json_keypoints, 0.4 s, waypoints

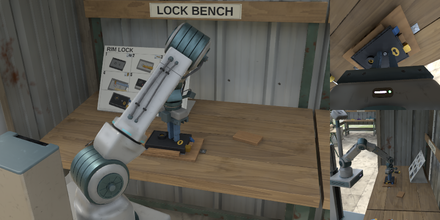R 556 70 50, 0 -1 -100, -33 -94 1, 19. Base. Camera -497 -519 754, 77 46 -44, 49 -87 -5
{"arm": {"points": [556.6, 70.9, 170.3, 562.5, 88.7, 50.2, 549.5, 51.8, 50.4]}, "base": [0.0, 0.0, 0.000]}

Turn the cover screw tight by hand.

{"arm": {"points": [556.7, 70.0, 170.1, 560.3, 78.8, 50.0, 551.6, 60.6, 50.1]}}
